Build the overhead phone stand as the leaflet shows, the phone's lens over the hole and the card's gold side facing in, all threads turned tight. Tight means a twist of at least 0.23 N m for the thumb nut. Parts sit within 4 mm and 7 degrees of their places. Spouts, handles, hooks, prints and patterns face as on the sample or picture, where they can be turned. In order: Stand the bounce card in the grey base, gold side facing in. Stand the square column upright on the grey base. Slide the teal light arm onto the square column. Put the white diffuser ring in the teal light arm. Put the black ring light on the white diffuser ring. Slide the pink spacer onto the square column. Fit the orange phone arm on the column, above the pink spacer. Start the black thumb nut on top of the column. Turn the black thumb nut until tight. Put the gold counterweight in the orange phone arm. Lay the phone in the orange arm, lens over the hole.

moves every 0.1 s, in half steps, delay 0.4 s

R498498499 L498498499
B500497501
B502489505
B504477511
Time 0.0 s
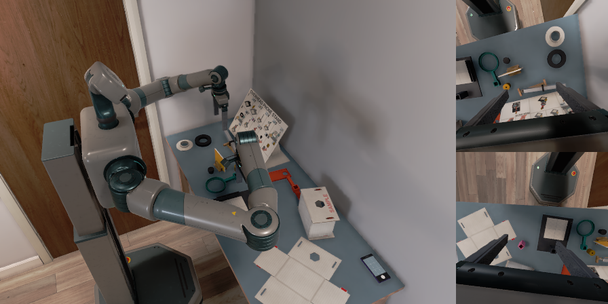C541 R511763488500600500468500595128e517705403 L484773620500600500468500595128e413739650

B506465517
B507455521
B509447524
B511440528
B512435531
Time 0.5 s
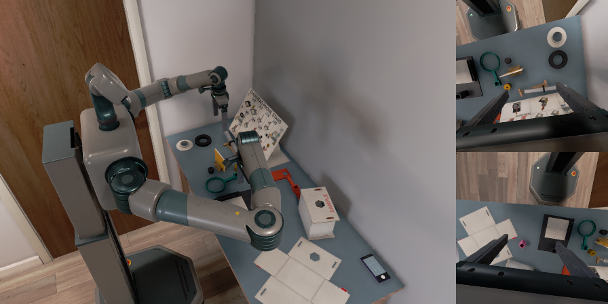C541 R514763486500600499466501594128e521705402 L484773618500600499466501594128e412739647

B512433532
B512433532
B512434531
B512437529
B510443527
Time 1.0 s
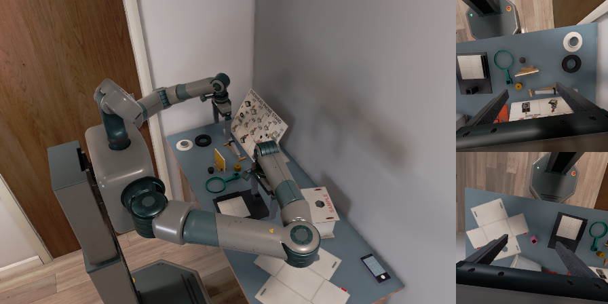C541 R530763472500600500457500590128e543705390 L487773600500600499457500590128e412739624

B509450524
B507459519
B505470514
B503482509
hold
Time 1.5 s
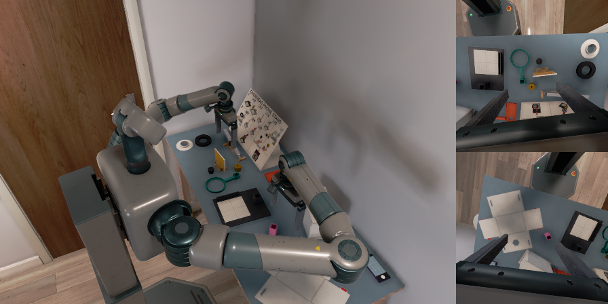C541 R548763459500600500448500585128e570705379 L492773582500600500448500585128e415739598

hold
R496498501
hold
hold
L501498496500502500491
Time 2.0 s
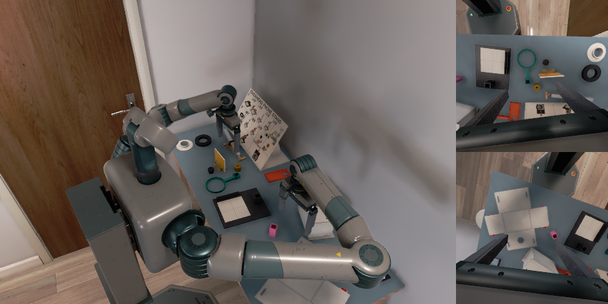C541 R555763455500600500444500583128e582705376 L494773576500600500444500583128e417739587

L497502500500508500500e493488504
L494508506500516497491e483476509
L492514511499528496500e468466513
L489518514500536494490e462462513
L487522516499544493500e456458513
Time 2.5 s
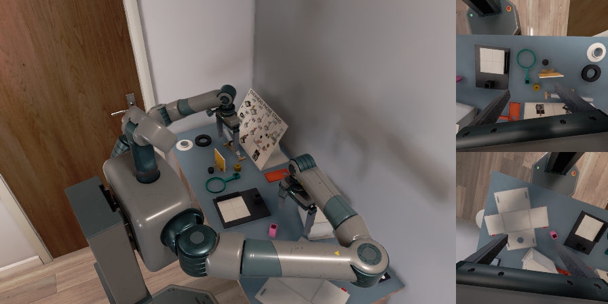C541 R554763456500600500445500583128e582705376 L494773576500600499445500583119e417739587

L489524517499548493491e456464510
L487526518499550493500
R499498499 L487526518499550493491
L489526517499550493500
L487528518499550493491
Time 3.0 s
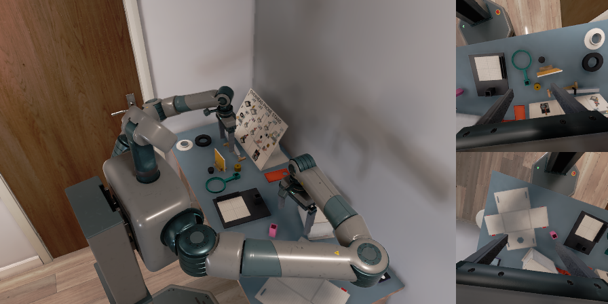C541 R554763456500600500445500583128e582705376 L493777579502600499464502593091e411733589

L489526517499552493500
L487526516497552492490
L486526517499552493500
L486526517500550492491
L487526518500550492500
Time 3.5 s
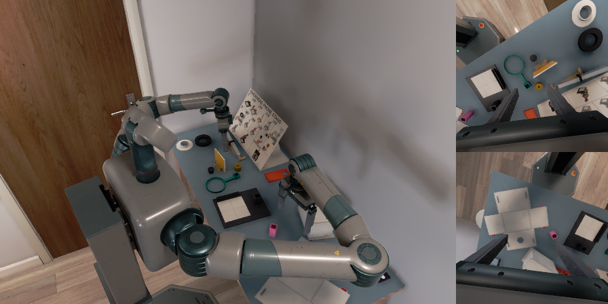C541 R554763456500600500445500583128e582705376 L491782583506600496497504600073e403730590

L486526517499550493491
L489526517499552493500
L487526516499552493491
L487526516499552493500
L486526517500550492496
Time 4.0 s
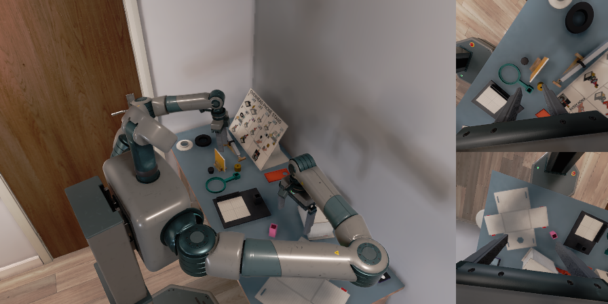C541 R554763456500600500444500583128e582705376 L488788587509599492532505595045e398731589

L486526517500550492500
L486526517499550493500
L486526517499550493500
L487524516499548493500
L490520513499542493500
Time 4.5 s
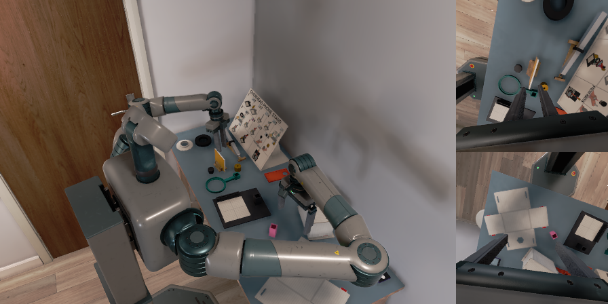C541 R554763456500600500445500583128e582705376 L486793590510599487562503578032e395732589

L490516510500534494500
hold
hold
hold
hold
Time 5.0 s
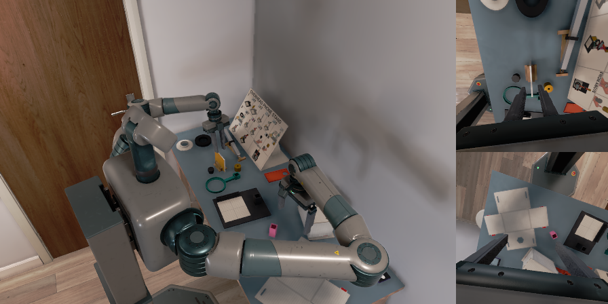C541 R554763456500600500445500583128e582705376 L484799594510598482584501554032e393733588

hold
hold
hold
hold
L499494496
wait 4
L499510499500502500500
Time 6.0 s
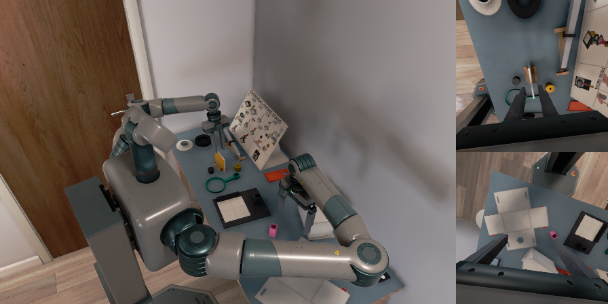C541 R554763456500600500445500583128e582705376 L483799594510598482587500549032e393733588

L499524501
L499544501
L499556501
L499556499
L497548497
L499530499500500500500
L499516496
